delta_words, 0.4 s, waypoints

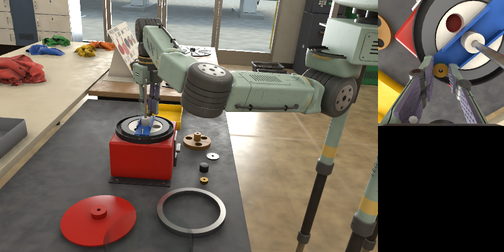R -109 380 942, 0 100 0, -72 0 -69, 23. Base. Camera 554, 2 42 91, 100 -6 0

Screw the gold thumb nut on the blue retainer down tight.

R up 2 ccw 24 open 15 B500500500
